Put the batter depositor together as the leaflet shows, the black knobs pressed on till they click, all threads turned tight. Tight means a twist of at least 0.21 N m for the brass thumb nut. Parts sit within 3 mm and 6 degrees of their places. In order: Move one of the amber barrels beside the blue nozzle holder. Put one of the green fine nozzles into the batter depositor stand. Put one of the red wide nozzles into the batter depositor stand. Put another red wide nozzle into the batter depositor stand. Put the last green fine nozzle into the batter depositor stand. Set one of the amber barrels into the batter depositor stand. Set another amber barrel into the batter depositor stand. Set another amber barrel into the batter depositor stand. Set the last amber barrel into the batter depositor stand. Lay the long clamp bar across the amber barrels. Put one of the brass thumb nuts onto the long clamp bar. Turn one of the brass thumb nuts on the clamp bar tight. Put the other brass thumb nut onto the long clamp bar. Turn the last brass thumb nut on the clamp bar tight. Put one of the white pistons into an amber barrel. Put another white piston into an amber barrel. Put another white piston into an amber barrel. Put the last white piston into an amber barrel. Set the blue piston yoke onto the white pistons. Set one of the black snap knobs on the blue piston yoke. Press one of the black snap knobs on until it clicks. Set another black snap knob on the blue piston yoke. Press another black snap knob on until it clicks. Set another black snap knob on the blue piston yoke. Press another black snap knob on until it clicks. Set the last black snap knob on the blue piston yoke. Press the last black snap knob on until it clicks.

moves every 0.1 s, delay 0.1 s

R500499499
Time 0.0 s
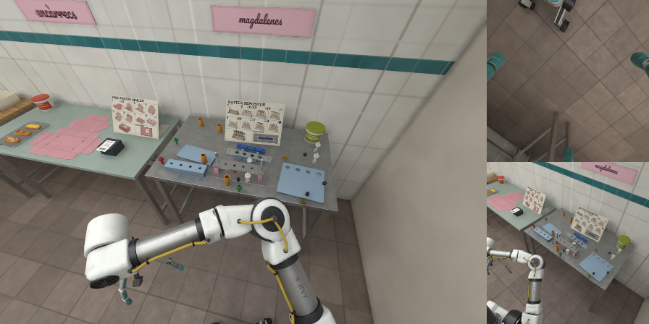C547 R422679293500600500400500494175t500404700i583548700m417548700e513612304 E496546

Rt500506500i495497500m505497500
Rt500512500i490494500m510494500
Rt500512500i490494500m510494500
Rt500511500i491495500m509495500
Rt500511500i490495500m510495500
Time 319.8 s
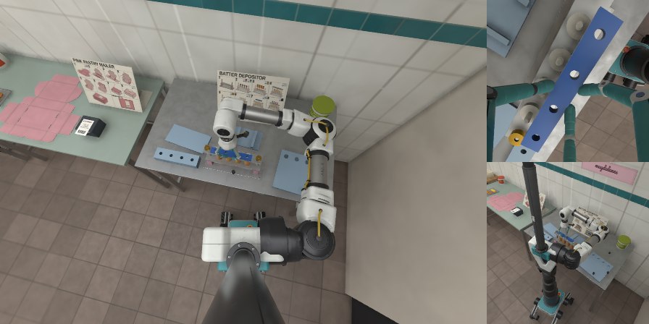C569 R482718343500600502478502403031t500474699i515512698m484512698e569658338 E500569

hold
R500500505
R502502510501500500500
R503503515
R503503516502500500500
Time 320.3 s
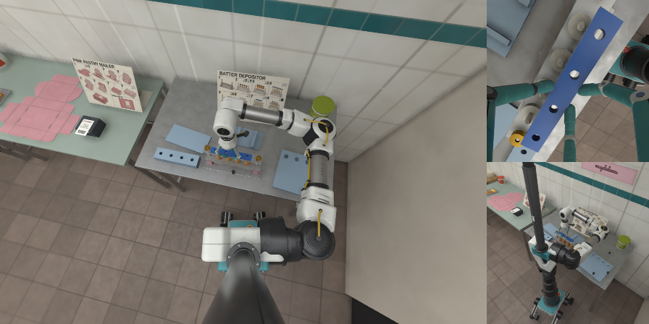C569 R482719345500600502478502403031t500474699i515512698m484512698e570658338 E500569

R502502511
hold
hold
R499499500
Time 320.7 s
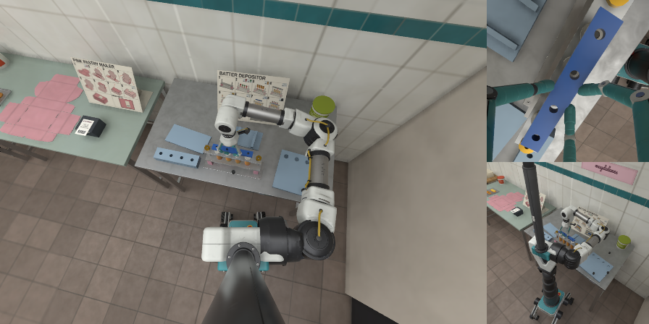C569 R483720349500600503478503403031t500474699i515512698m484512698e571658338 E500569

hold
hold
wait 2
R498501498
R498503498
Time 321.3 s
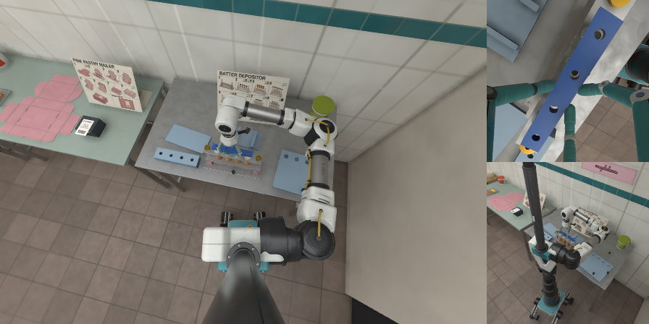C569 R483720349500600503478503403031t500474699i515512698m484512698e571658338 E500569

R499505498
R499506499
R499507499
R499507499
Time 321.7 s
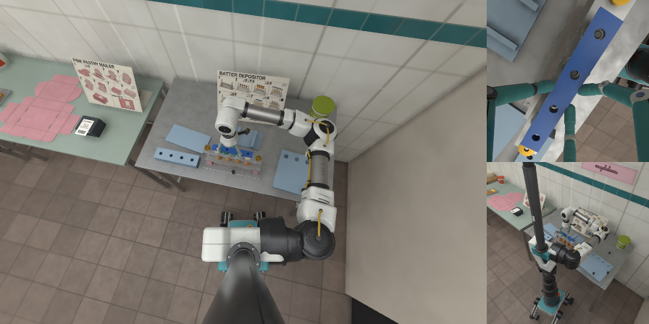C569 R483722349500600503478503403031t500474699i515512698m484512698e571659338 E500569

R499507499500500499500
R499506499
R499506499
R499506499
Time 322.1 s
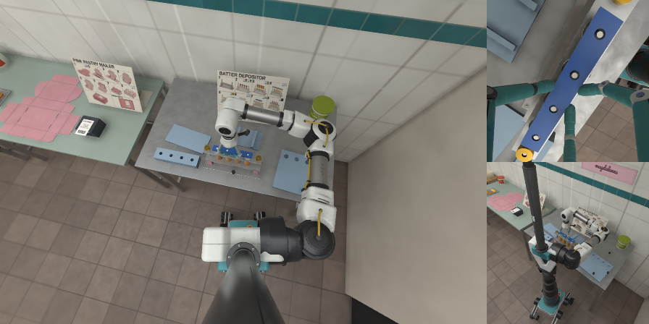C569 R483724349501600503478503403031t500474699i515512698m484512698e570660338 E500569

R499505499
R499503499
hold
hold
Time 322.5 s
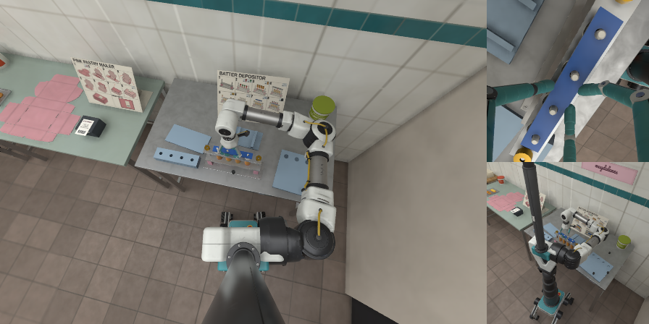C569 R483726349501600503478503403031t500474699i515512698m484512698e570662338 E500569

hold
Rt500508498i496495498m505495498
Rt500503499i499498499m502498499
Rt500499500i501500500m499500500
Rt500499500i501501500m498500500
Rt500499500i502501500m498501500
Rt500498500i502501500m498501500
Rt500494500i507503500m493503500
Rt500491500i512504501m488505501
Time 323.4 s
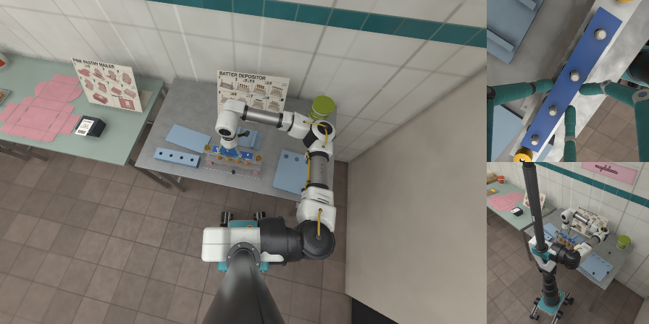C569 R483727349501600503478503403036t500471699i517514698m482514698e570662338 E500569

Rt500495500i511503501m489504501
Ri507502501m493502501
Rm497500500
Ri502500500
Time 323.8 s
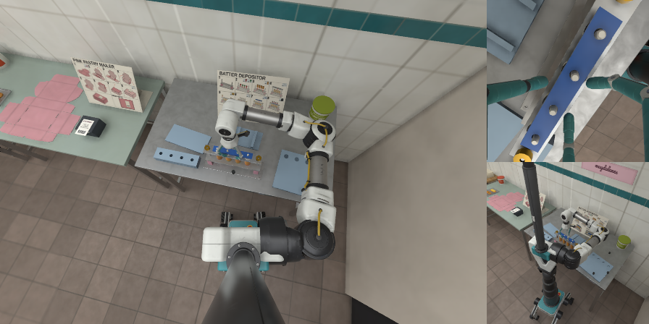C569 R483727349501600503478503403058t500464699i529518699m470518699e570662338 E500569

R499498499
R499493499499500500500i501500500
R499486498t500503500i498499500m502499500
R499477496498502501500t500508500i493496500m507496500
R499470493498505501500t500511500i490494500m510494500
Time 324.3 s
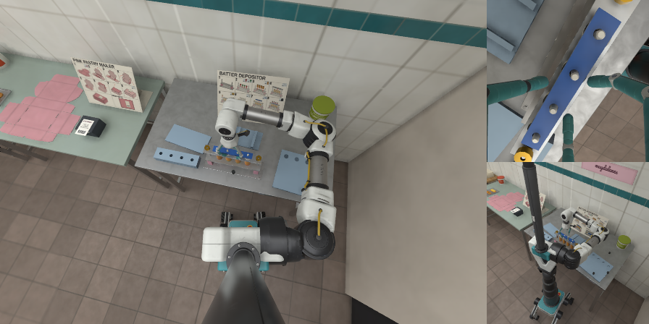C569 R483725349501600502478502403058t500465699i531518699m469518699e570661338 E500569

R499474491498511501500t500504499i495497499m505497499
R498483489498517501500t500501500i500500501m500499500
R498492488499521500500i501500500m499500500
R497496487500523500500t500505499i494497499m505497499
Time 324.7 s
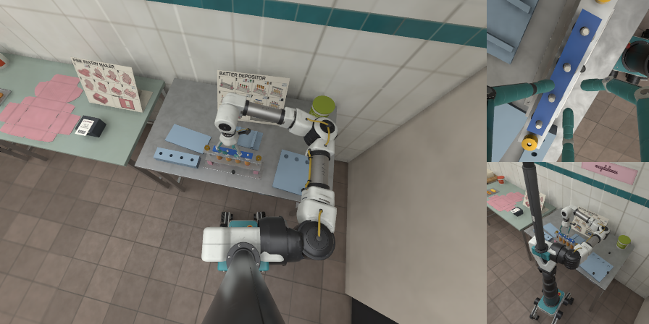C569 R483717347500600500468500405041t500473699i523513699m477513699e571658338 E500569

R497499486500524500500t500501500i498499500m501500500
R497500486500524500500t500501500i498499500m501500500
R498502486500524500500t500505499i494497499m506497499
R498503486500524500500t500500501i499500500m500500501
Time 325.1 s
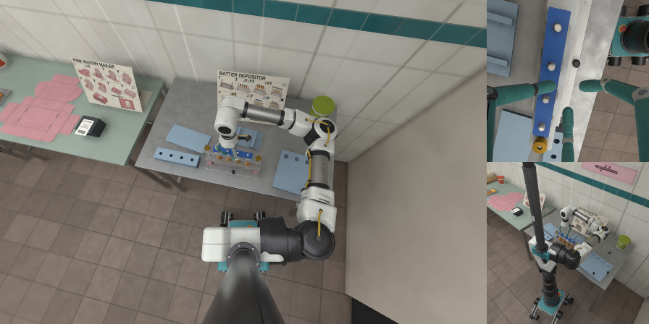C569 R483717343499600500444500417037t500475699i521512699m479513699e570658338 E500569

R497506485500524500500t500503500i495497499m505497500
R497511484499524500500t500498501i504502501m497501501
R497519484499524500500
R497527484500524500500i504502501
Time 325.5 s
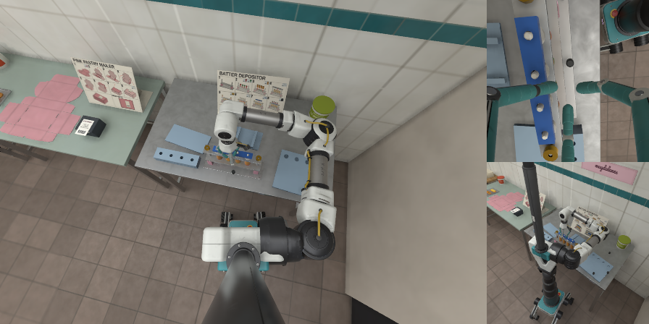C569 R482719339499600500424500435029t500478699i517510698m482510699e570660338 E500569

R497531485505520499500
R497532486511516498500
R497532487517512497500
R497531489520509496500
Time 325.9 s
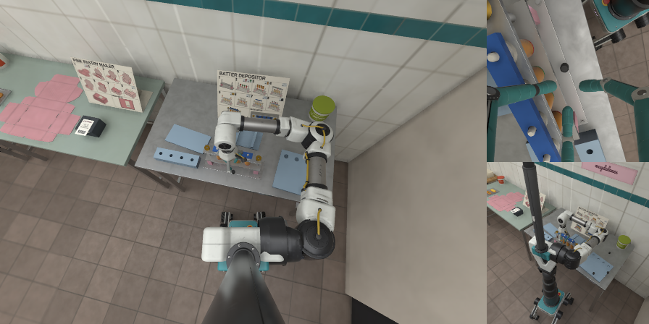C569 R482728334501600504411503455035t500476699i521512699m479512699e569665338 E500569

R498529490520507496500
R497525491519506497500
R498519493515504498500e482517499
R498513495511503498500e489526497
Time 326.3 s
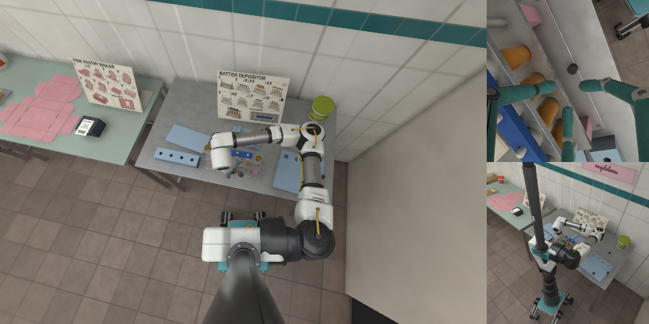C569 R482738333506596526407515465035t500476699i521512699m479512699e562667339 E500569

R499507497e495524496
Re499515497
hold
hold
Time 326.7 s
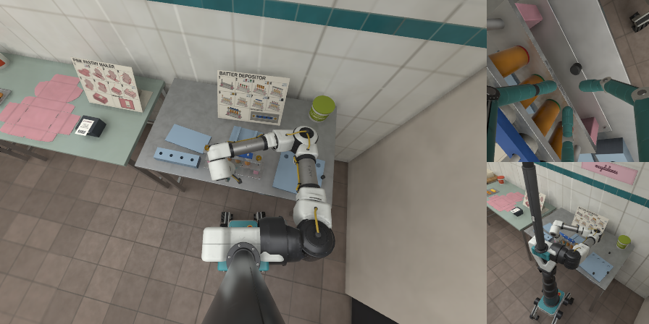C569 R482741332508594534407520470035t500476699i521512699m479512699e559673338 E500569

hold
R498505499499500499500t500502500i498499500m502499500
R498513500498501499500t500504499i495497499m505497499
R497526500497501499500t500502500i499499500m501500500
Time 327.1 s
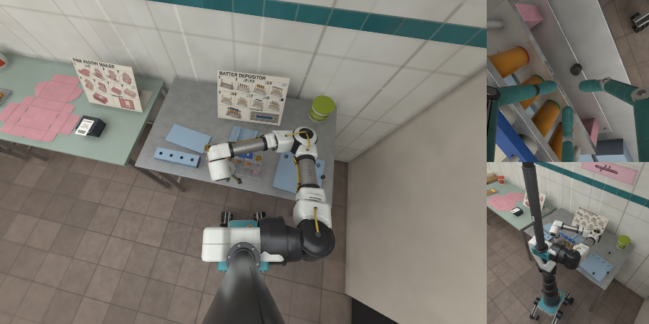C569 R482742332509594534407520470032t500478699i519511699m480511699e559674338 E500569

R497538502497501499500
R499545505m499501501
R502547508499500499500
R503542510
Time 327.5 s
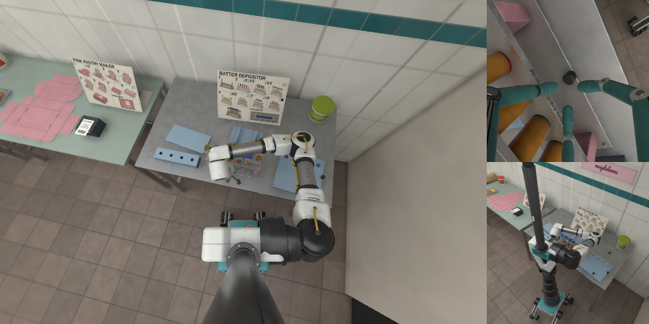C569 R481754333511595531407520470031t500479699i519511699m481511700e559680336 E500569

R503536509
R501527506
R501520502e504506497
R500512500
